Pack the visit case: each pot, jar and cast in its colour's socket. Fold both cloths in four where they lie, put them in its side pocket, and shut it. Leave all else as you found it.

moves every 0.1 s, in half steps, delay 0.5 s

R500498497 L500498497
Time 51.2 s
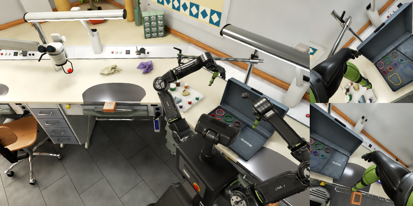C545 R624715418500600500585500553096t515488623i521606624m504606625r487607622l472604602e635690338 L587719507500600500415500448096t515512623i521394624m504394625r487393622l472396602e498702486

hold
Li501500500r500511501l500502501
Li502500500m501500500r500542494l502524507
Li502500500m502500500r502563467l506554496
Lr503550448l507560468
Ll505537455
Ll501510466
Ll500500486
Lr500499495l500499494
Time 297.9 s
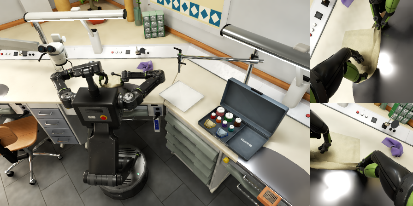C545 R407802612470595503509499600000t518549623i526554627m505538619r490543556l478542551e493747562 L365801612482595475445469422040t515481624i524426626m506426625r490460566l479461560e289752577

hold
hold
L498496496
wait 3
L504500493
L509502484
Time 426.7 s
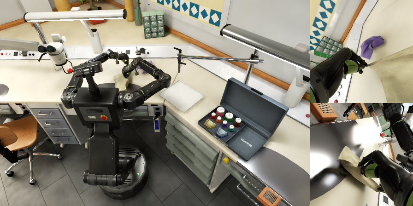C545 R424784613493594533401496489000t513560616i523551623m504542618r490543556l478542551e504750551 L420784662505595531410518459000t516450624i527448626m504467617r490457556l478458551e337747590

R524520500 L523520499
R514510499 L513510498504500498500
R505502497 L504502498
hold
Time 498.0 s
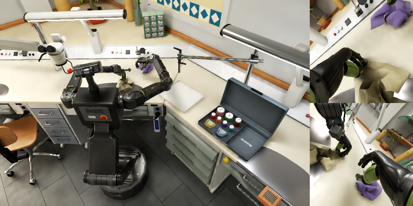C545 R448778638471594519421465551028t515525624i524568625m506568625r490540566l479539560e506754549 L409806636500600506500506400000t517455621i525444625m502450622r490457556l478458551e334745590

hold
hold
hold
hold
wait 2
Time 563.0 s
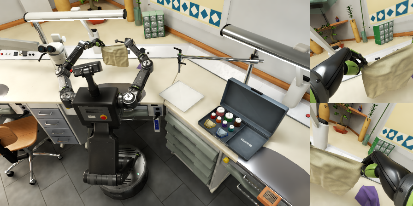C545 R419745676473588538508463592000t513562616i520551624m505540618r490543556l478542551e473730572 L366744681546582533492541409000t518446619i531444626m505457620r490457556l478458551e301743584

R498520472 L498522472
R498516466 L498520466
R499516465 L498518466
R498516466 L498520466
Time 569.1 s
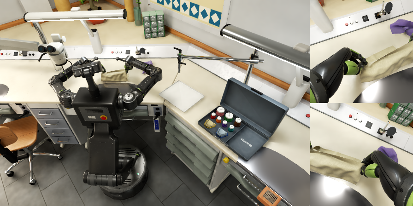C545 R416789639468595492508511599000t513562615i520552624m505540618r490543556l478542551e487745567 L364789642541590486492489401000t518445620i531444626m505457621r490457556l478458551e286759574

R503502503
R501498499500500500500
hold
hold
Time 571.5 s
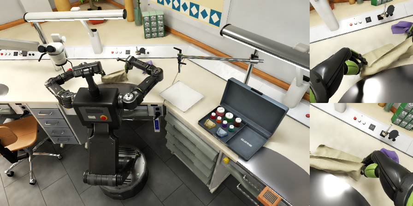C545 R416787635469595494499506600000t513562616i520552624m505540618r490543556l478542551e491744564 L365789629543590499501499400000t518445620i531444626m505457621r490457556l478458551e278759567

R503512521492500500500 L498508523490500499500
R501518520492500500500 L500514518492500500500
R501520520492500500500 L500518518492500500500
R501520520492500500500 L500518518489500501500
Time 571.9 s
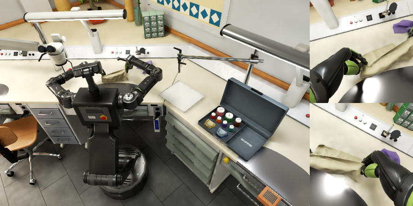C545 R416788639470595490497510599000t513562615i520552624m505540618r490543556l478542551e487745567 L364790634543590495503493400000t518445620i531444626m505457621r490457556l478458551e281759570

R501520520490500499500 L498518520489500501500
R502520518491500498500 L500516518490500499500
R502514513494500500500 L499512513493500499500
R502508507497500500500 L500506506
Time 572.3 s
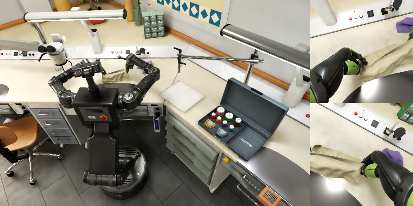C545 R416792644469594484497516599000t513562615i520552624m505540618r490543556l478542551e482747570 L364792639543590488503485401000t518445620i531445626m505457621r490457556l478458551e285760573

L500502500499500501500
R501498499
hold
hold
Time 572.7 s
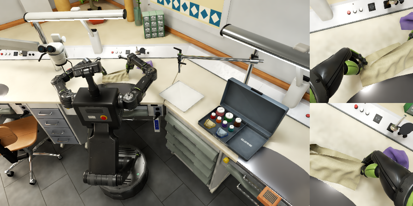C545 R416796648470593477497523597000t513562615i520552624m505540618r490543556l478542551e477749573 L364796643543588481503477403000t518445620i531445626m505457621r490457556l478458551e289761576

R502502504499500499500 L500502503
R501508511500498497500 L500508506500498503500
R501512514500498497500 L500512506500498506500
R504512514500498497500 L500510506500500506500
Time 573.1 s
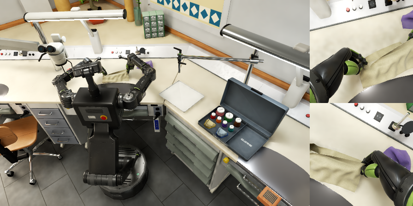C545 R416797649470592476497524597000t513562615i520552624m505540618r490543556l478542551e476749573 L364797644543588479503476403000t518445620i531445626m505457621r490457556l478458551e289761576

R502510513500498497500 L500510506499500504500
R502508510t506510493 L499510504499500504500i489518492
R502504507503500497500t505503498i500488495m500501501r500499502l500499501 L500506503502500504500t500488493i490515494m500503499r500501502l500501501e506492505
R502500504504498498500t503486506i501497499m501510505r500499504l501499503 L500500503504500504500t498505501i493507497m501493502r501504504l500501503e503494503
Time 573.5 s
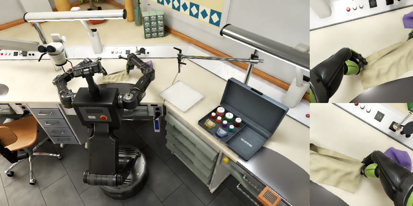C545 R416799651472593476496524597000t513562615i520552624m505540618r490543556l478542551e473750574 L364799645541589480504476403000t518445620i531445626m505457621r490457556l478458551e290761577

R503498503506500500500t502474509i502507501m501518507r500497507l501497506 L499496501506500503500t497519504i497499498m502485504r500502508l501503506e501498501
R503498500506500500500t501471509i501509501m501518507r500498507l501498507 L500498500506500503500t497520505i497501498m502485505r500501507l501502507
R501498499506500500500t501463509i501514501m500516506r500499505 L500500500506500503500t496528506i498496499m502478506
R500498500506500500500t501459510i501514502m501520508 L501500501t495523503i498495499m502483503r500500502
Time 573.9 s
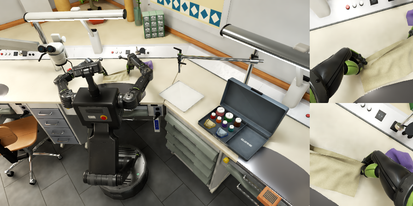C545 R416802654474593476495524597000t513561615i521551624m505540618r490543556l478541551e470751576 L364802647539590480505476403000t518445620i527442627m505457621r490457557l478459551e292761578

R500498500t502449510i500522503r500500502 L500498503503500503500t499511501i499493500m500490501r500500501
R500498500503500500500t503445511i501523504m501519509 L501496501506500503500t500502500i500495500m499498500r500500501
R500498500506500500500t505440510i501531504m501525510 L501498501506502503500i500496500m499500499
R499498501507500498500t502469503i499514501m501519506 L502498504506502503500i500498500m500501499
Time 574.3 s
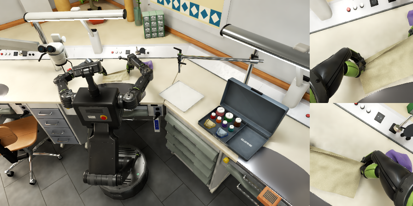C545 R416802655474594479495520598000t515559614i523551622m505541616r490540564l479539559e471751575 L364802647537591483505480402009t516464624i524441625m507441625r490460565l479461559e291761578

R499498510508498500500t498509500i499497501 L502498513507500504500
R499498516511498499500t497520500i500490500 L500498521509500502500
R501500520513500501500t498517499 L499500526511500502500
R498498520513500501500t499509499e493500502 L500500527511500502500
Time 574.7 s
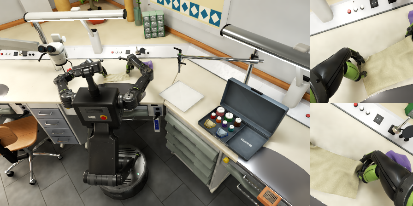C545 R416802656475595482495517598040t518511625i524573625m506559624r490540566l479539559e472751575 L364802648536592486505483402027t514475625i524433625m506432626r490460566l479461559e291761578

R498498520514500499500e492498503 L499500526510500504500
R498496520514500499500i500499500 L499498526510500504500
R500498521514500499500 L499498526510500504500
R500496521513500501500 L500496527511500502500
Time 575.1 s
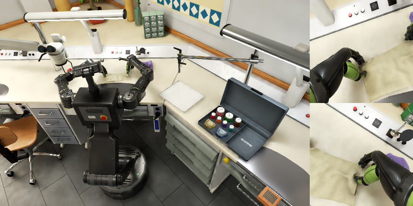C545 R416802659475596489495510599032t516522625i524569625m506567625r490540566l479539559e471752575 L364802653534594492505490401027t514474625i523432625m507432625r490460566l479461559e293761578

R501482514511502499500 L500482518511502502500
R500466506510502501500 L500464508513502501500
R500456503510500501500 L500452503513504501500
R504456498510498501500i500501500m500501500 L500452500513506501500t501501499i500499500
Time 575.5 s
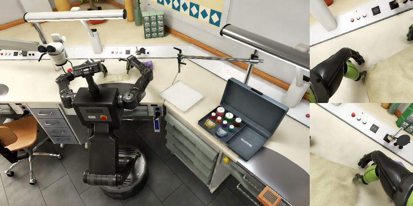C545 R416802665476597499494500600027t515525624i524568625m506567625r490540566l479539559e470752576 L363802660532595498505497400027t514474625i523432625m507432625r490460566l479461559e295762580

R516460482510492501500 L505456486510512501500
R529462467510486501500t500499500i500501500m500502500 L510462468506520503500i500499500m500499500
R537462458509482502500m500501500 L513462458504524504500t500501500i500499500e480482490
R539462457509480502500t500498500i500501500m500501500 L512460457504524504500t500502500i500499500m500498500e480480490
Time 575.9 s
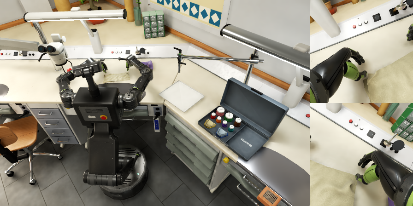C545 R415797668475597506495492600027t515526624i524568625m506567625r490540566l479539559e471751575 L363797663531595506503506400027t514474625i523432625m507432625r490460566l479461559e295760580

R539464457509480502500e556492464 L510462458504524504500e490490496
R534466458509482502500 L511468461504524504500i500499500e485488492
R521478473 L506478476e491488495
R507492490 L501490490500506500500
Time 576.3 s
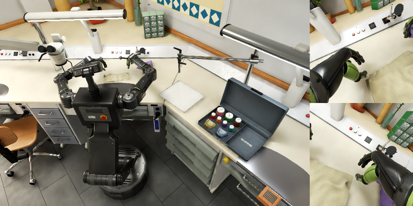C545 R420789663474596511486485598029t515525624i524569625m506569626r490540566l479539559e481749570 L364788658530595508490511401029t515475624i523431625m507431625r490460566l479461559e291757578

L500498497500502500500
hold
hold
L500496497
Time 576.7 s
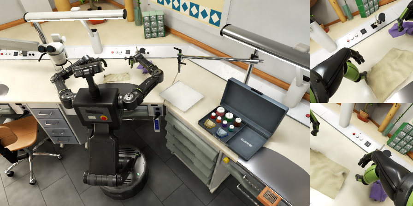C545 R427782655472595514475479595031t515524624i524570625m506570626r490540566l479539559e492747563 L366782651528596507475514404032t515477624i523430625m507430625r490460566l479461559e288755576

hold
R503496497
hold
hold
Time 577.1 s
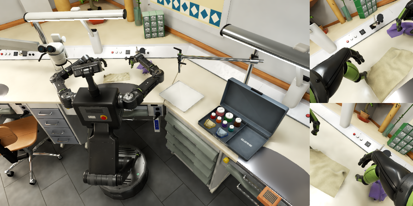C545 R427783655471595513475479595031t515524624i524570625m506570626r490540566l479539559e492747563 L366782651529596506474514404032t515477624i523430625m507430625r490460566l479461559e287755576

hold
L505498497500506500500i500499500m500499500
L511502497500512503500t500502500i500497500m500498500
L518504495500522506500i500498500
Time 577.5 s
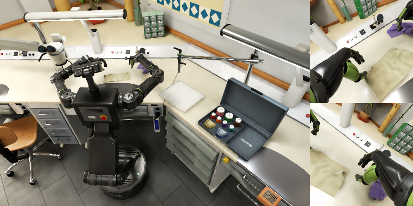C545 R427782655471595513475479595031t515524624i524570625m506570626r490540566l479539559e492747563 L366782651529596506474514404032t515477624i523430625m507430625r490460566l479461559e287755576

L522506493502528507500t500504500i500497500m500497500
L525506493502532507500
L526508491502532507500t500504500i500497500m500496500
L526508491502532507500
L525508493502532507500t500504500i500496500m500496500
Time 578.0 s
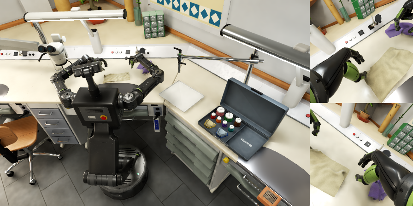C545 R427782655471595513475479595031t515524624i524570625m506570626r490540566l479539559e492747563 L368783650527596504468514406034t515477624i523428625m507429625r490460566l479461559e289755577

L525508493503532508500
L526508491503530508500t500503500i500496500m500497500
L526506491502530507500i500498500
L525508493502532507500t500503500i500497500m500497500
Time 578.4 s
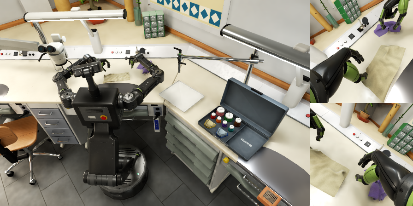C545 R427782655471595513475479595031t515524624i524570625m506570626r490540566l479539559e492747563 L373785649523597500446512417042t515481624i524425625m507425625r490460566l479461559e293756579

L524512492502532507500
L524518492505532507500t500503500i500497500m500497500
L522520490506532505500e530506511
L522522490504532504500t500503500i500498500m500498500e529504510
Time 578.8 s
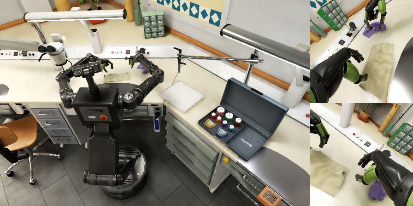C545 R427782655471595513475479595031t515524624i524570625m506570626r490540566l479539559e492747563 L378787648516599497428510432049t515485624i524421625m507421625r490460566l479461559e299757582

L521524492504530504500
L521524492506530505500t500503500i500498500m500498500
L524522492507532504500
L521522492506530503500i500498500m499498500
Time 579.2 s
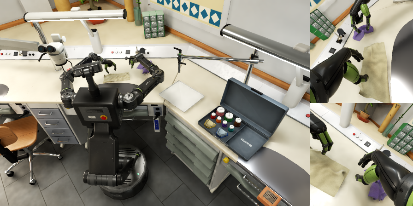C545 R428782655471595513475479595031t515524624i524570625m506570626r490540566l479539559e492747563 L383790646510599496413507451055t515488624i524418625m507418625r490460566l479461559e306758585

L515516492503522503500
L508508494503514503500m500499500
L504504496501508501500
L500500497
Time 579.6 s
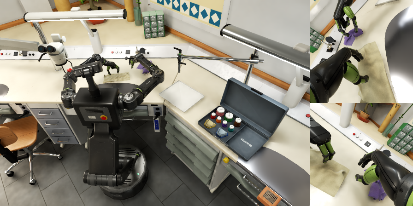C545 R428782655471595513475479595031t515524624i524570625m506570626r490540566l479539559e492747563 L388796645506600498404505473060t515491624i524416625m507416625r490460566l479461559e312760587

hold
hold
L499506499
L499516499501500501500
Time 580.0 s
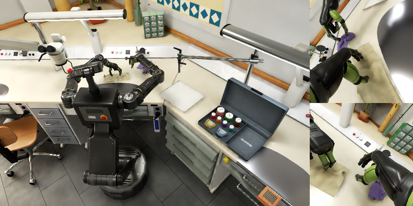C545 R428782655471595513475479595031t515524624i524570625m506570626r490540566l479539559e492747563 L391799644504600500401504488062t515492624i524415625m506414625r490460566l479461559e316761588

L499520499500500503500
L499518499500500503500
L499512499
L499506499
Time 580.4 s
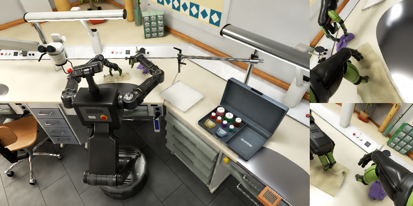C545 R428782655471595513475479595031t515524624i524570625m506570626r490540566l479539559e492747563 L391800644504600500401504489062t515492624i524415625m507414625r490460566l479461559e317761588

L499504499
L500504497
L500504497
L500504497
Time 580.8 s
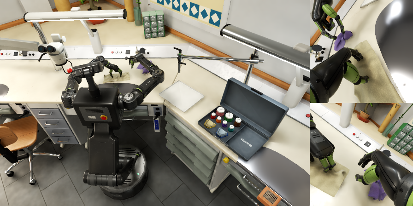C545 R428782655471595513475479595031t515524624i524570625m506570626r490540566l479539559e492747563 L391804645502600500401502489062t515492624i524415625m507414625r490460566l479461559e317763588

Lt501500501
hold
hold
Lt501499500
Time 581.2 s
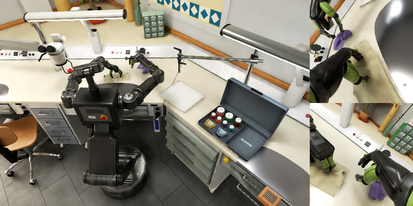C545 R428782655471595513475479595031t515524624i524570625m506570626r490540566l479539559e492747563 L391805645502600500401502489063t514492624i524415625m507414625r490460566l479461559e317764588

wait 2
L497504497t501496500i500503500m500502500
Lt501487499i500507500m500507499r500500498l500499498
Lt502475497i499513499m499513498r500500497l501500497
Lt503466493i499517498m499517496r500500497l501499497
Lt502476495i499514498m500513498r500500497l501499498
Lt500491498l500500498
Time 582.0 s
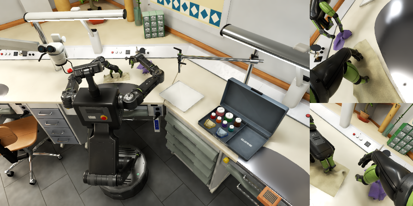C545 R428782655471595513475479595031t515524624i524570625m506570626r490540566l479539559e492747563 L391805645501600500401502489063t514492624i524415625m507414625r490460566l479461559e318764588

Lt499506502i500500501m500499501r500500499l501500500
Lt499517505i501493502m500493503r500500502l500500502
Lt499521505i501489502m500490503r500501503l500501504
Lt499515503m500494502r500500502
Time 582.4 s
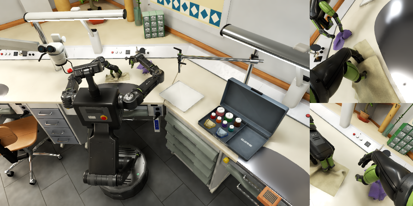C545 R428782655471595513475479595031t515524624i524570625m506570626r490540566l479539559e492747563 L391806645502600500401502489019t517464620i523430624m506430622r490460563l479460556e318764588

L499502499500500500500t499512502i501494501m500497501r500500502l500500502
Lt499507501i500501500m500501500
Lt500506501
Lt500501500i500504500m500503500
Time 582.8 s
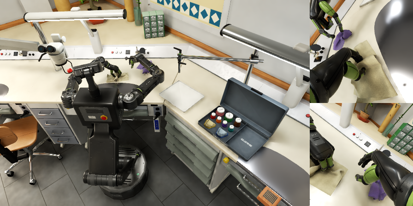C545 R428782655471595513475479595031t515524624i524570625m506570626r490540566l479539559e492747563 L391805645502600500401502489024t516470622i523432624m506429624r490460563l479460557e317764588

Lt501493499i500502500m500503499
L497506497500500497500t501485497i500505499m500506498r500499498l500500498
Lt502475494i499510498m500510497r500500497
Lt503470489i498514496m500513495r500500497l501500497
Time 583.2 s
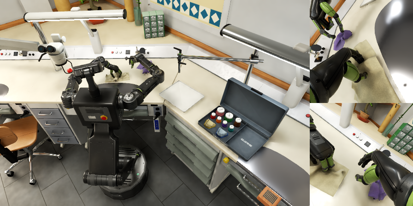C545 R428782655471595513475479595031t515524624i524570625m506570626r490540566l479539559e492747563 L391805645502600500401502489039t515480625i524426625m506426625r490460565l479461559e318764588

Lt502479492i499512497m500511497r500500497
Lt501492498m500506499r500500497l501499498
Lt500499501i500504500m500503501r500500497l500500498
Lt499500501r500500497l500500498
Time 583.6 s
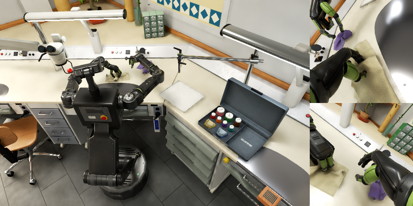C545 R428782655471595513475479595031t515524624i524570625m506570626r490540566l479539559e492747563 L391806645503600500401503489018t516466622i523432624m506433623r490460564l479461558e317764587

Lt499502502i500503500l500500498
Lt499503502i500502500m500501500r500499498l500499498
Lt499504502i500500501m500500501l500499498
Lt499502501i500501500m500501501
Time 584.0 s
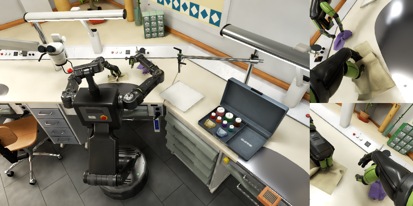C545 R428782655471595513475479595031t515524624i524570625m506570626r490540566l479539559e492747563 L391806645504600500401504489000t517454619i523438623m506439622r490460560l479460555e317764587

L497500497500500500500t500499500m500502500r499499499l500499499
Lt500496499i500503499m500503499
Lt501489496i499506498m500506498r500498499
Lt502485494i499508498m499508497
Lt503479489i498511496m499511495
